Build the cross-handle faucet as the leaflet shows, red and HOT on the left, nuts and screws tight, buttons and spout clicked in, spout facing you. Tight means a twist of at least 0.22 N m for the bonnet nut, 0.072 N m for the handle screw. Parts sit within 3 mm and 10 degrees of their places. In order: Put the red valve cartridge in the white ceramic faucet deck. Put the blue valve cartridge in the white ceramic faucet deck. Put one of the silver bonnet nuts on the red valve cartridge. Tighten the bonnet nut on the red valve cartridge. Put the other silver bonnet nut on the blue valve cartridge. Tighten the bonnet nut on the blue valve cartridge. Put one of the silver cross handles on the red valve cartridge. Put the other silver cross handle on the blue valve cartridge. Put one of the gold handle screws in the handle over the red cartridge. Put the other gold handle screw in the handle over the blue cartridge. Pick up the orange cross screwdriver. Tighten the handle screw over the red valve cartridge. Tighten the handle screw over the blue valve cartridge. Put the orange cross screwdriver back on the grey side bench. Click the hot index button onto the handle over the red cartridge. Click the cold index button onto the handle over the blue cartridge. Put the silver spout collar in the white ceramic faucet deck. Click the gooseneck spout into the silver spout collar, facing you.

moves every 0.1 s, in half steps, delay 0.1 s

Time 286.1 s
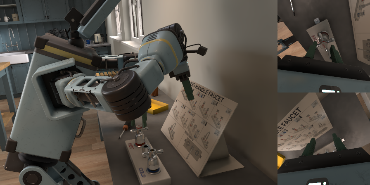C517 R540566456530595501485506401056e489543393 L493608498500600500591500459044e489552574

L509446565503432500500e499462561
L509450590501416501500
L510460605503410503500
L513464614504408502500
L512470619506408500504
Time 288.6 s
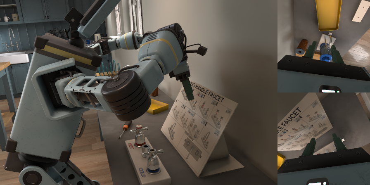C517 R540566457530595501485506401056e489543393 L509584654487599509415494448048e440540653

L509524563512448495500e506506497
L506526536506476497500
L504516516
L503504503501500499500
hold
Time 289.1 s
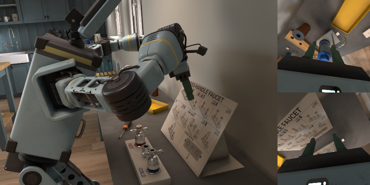C517 R540566457531595501485506401056e489543393 L510589667486598511436500423048e442541653

L501500499500500500500
hold
hold
hold
B500502500
B501504500
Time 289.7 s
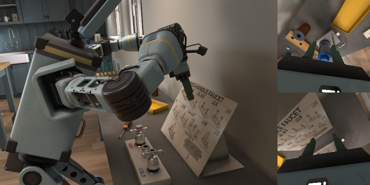C517 R540566457530595501485506401056e489543393 L510589667486598511436500423048e442541653

B501508500
B502511500
B503515500
B503518500
B503520500
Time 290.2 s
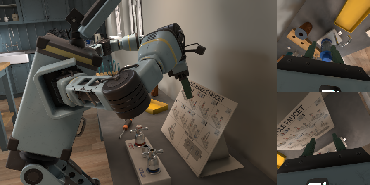C517 R540566462530595501485506401056e488543400 L510589672486598511436500423048e441541660

B503523500
B504526500
B505528499
L500502503 B505530499
B505532500
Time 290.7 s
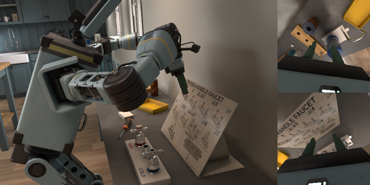C517 R539566476530595501484506401056e487543415 L509589686486598511436500423048e440541675

B506534500
B506535500
B506537500
B506538500
B506538500
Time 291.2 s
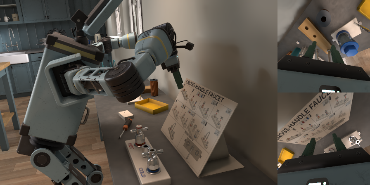C517 R537566496530595501484506401056e486543435 L507589706486598511436500423048e439541695

B506538500
B506538499
B506538499
B506538500
B506538500
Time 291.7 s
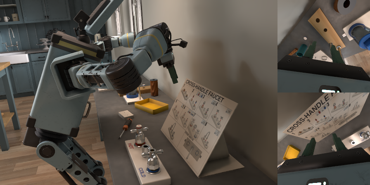C517 R536566517530595501484506401056e484543456 L506589727486598511436500423048e437541716

B506536500
B506535500
B506533500
B505531500
B504529500
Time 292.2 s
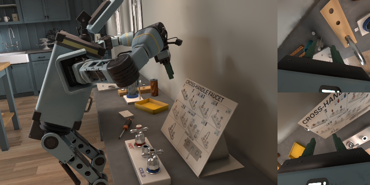C517 R534566537530595501484506401056e482543475 L505589747486598511436500423048e436541735

B504527499
B504525499
B504522500
B503519500
B503516500
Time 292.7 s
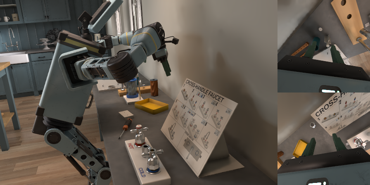C517 R533566551530595501484506401056e481543488 L504589761486598511436500423048e435541748

B502513500
B502510500
B501506500
B500503500
hold
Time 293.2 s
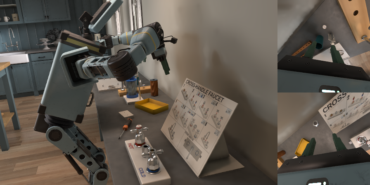C517 R533566557530595501484506401056e481543493 L503589767486598511436500423048e435541753

hold
hold
hold
L500526500
L500556500
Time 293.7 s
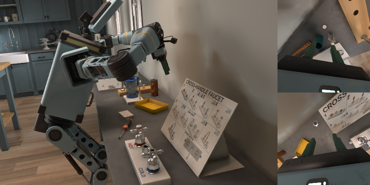C517 R533566556530595501484506401056e481543493 L503590766487598511436500423048e435542753

L500590503
L500612503
L500620500
L500614500
L500588500
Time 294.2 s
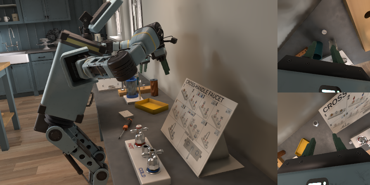C517 R533566556530595501484506401056e481543493 L503617767486598511436500423048e436553754

L500558500
L500528500
L500508500
hold
L500500500
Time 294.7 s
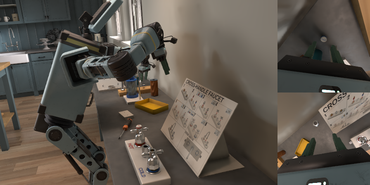C517 R533566556530595501484506401056e481543493 L503628767486598511436500423048e436557753

L500502500
L498514504
L497526506e501504499
L497534503499500499500e501506499
L501536501
L500534500
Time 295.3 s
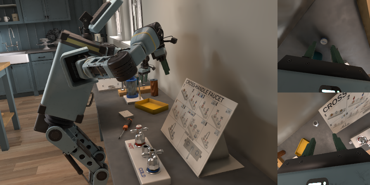C517 R533566556531595501484506401056e481543493 L503635768487599511436500423048e437559752

L500530500
L500518500
hold
hold
L500500500500500500460
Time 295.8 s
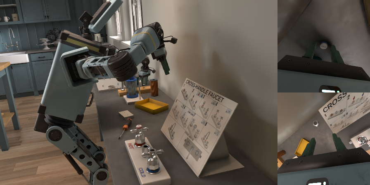C517 R533566556530595501484506401056e481543493 L503639768487599511436500423048e438561752

L500500500500500500460
L500500500500500500460
L500500500500500500471
hold
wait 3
L500480500
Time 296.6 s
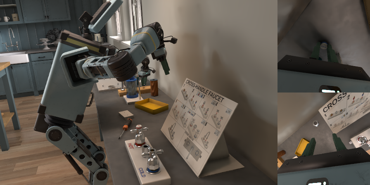C517 R533566556530595501484506401056e481543493 L503639768487599511436500423023e438561752

L500454500
L500424500
L499404501
L500398500
L500404500
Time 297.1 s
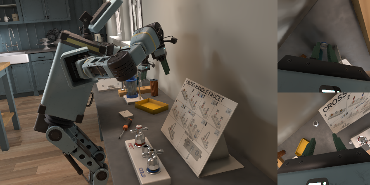C517 R533566556530595501484506401056e481543493 L503621768487599511436500423023e434553754

L500426500501500501500
L500452500
L500478500
hold
hold
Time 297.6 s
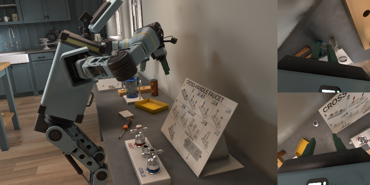C517 R533566556530595501484506401056e481543493 L503607768487599511436500423023e434548754

hold
B500499500
L500500500 B500497500
B499494500
B499491500
B499489500
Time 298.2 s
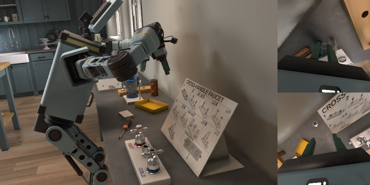C517 R533566554530595501484506401056e481543491 L503607765487599511436500423023e434548752

B499487500
B498485500
B498483500
B498481500
B498479500
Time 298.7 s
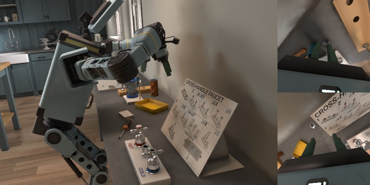C517 R534566545530595501484506401056e482543482 L504607757487599511436500423023e435548743

B497477500
B497475500
B497473500
B497472500
B497470500
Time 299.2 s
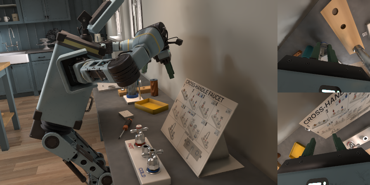C517 R536566531530595501484506401056e484543468 L506607742487599511436500423023e437548729

B496468500
B496467500
B496466499
B496465499
B496464500
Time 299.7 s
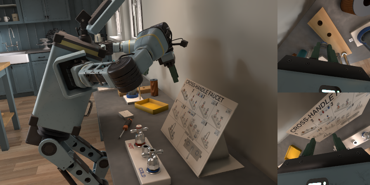C517 R538566513530595501484506401056e486543449 L508607724487599511436500423023e439548711

B496462500
B496462500
B496461500
B496461500
B496461500
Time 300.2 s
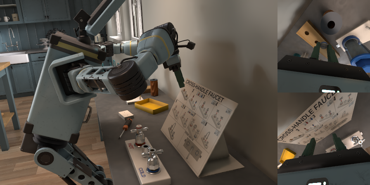C517 R540566491530595501484506401056e489543428 L511607703487598511436500423023e442548689

B496461500
B495460500
B495460500
B496460500
B496461500
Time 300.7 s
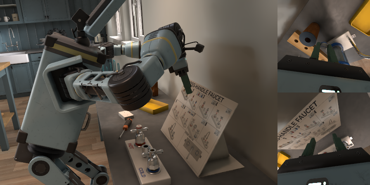C517 R543566469530595501484506401056e491543406 L513607681487599511436500423023e445548667

B496462500
B496463500
B496463500
B496464500
B496465499
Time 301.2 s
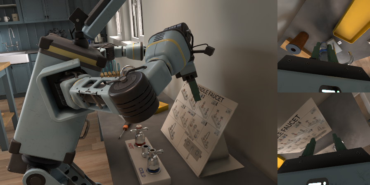C517 R546566449530595501484506401056e494543385 L516607660487598511436500423023e447548647

B496466499
B496467500
B496469500
B497471500
B497472500
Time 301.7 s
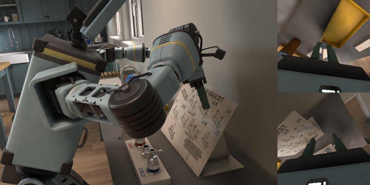C517 R548566431530595501484506402056e496543368 L518607642487598511436500423023e449548629

B497473500
B497475500
B498478500
B498480500
B498482500
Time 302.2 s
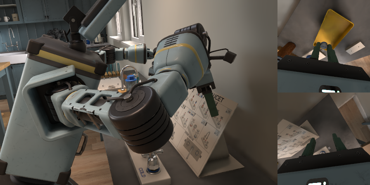C517 R549566417530595501484506402056e497543354 L520607629487598511436500423023e451548616

B498484500
B498486500
B499488500
B499490500
B499492500
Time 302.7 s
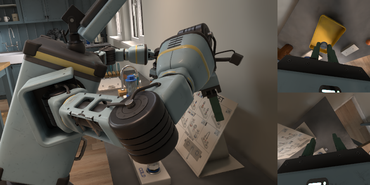C517 R550566410530595501484506402056e498543347 L521607621487598511436500423023e452548608

B500495500
hold
hold
hold
hold
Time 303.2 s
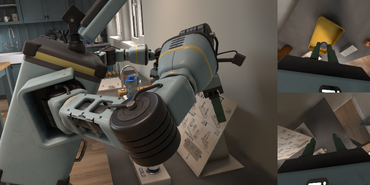C517 R551566409530595501484506402056e498543346 L521607620487599511436500423023e452548607

hold
hold
hold
hold
L499498484497518503500
L496496466494540505500
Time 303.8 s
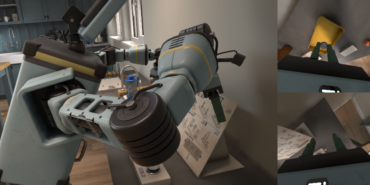C517 R550566409530595501484506402056e498543346 L521607619487599511432499427023e452548607

L494494443490564507500
L491494426484584509500
L489492412483592511500
L489490403484594509500
L490490398484594509500e513488493
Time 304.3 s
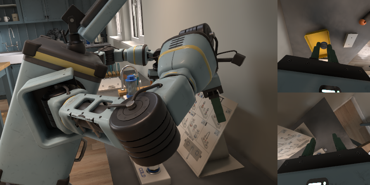C517 R550566409530595501484506402056e498543346 L519605598487599509401487496023e451548608

L488492393483594511500
L489490391484594509500
L487490389483594508500
L487490389483594508500
L489492388483594508500
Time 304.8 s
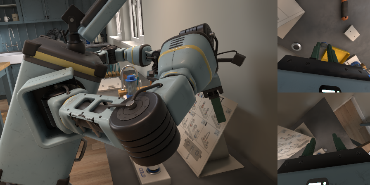C517 R550566409530595501484506402056e498543346 L516602568486599506438486577023e458547604

L489492385481594506500e548496469
L489490385483592505500e549492465
L487490383483592505500e555494457
L487492383483594505500
L486494385483594505500
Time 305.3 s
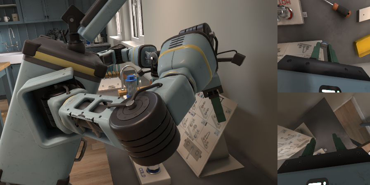C517 R550566409530595501484506402056e498543346 L512599536485599504523500597023e473546593

L487492386481594504500
L489492385481594504500
L487494383481594504500
L487494383481594504500e554508420
L489494385482594501500e548504417
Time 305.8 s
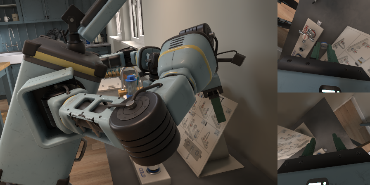C517 R550566409530595501484506402056e498543346 L509597504484599501590514540023e488548574

L487496386482594501500e543508414
L487498386482594501500e537512408
L487500389480594499500e530514406
L489500391480594499500
L488504393480594499500
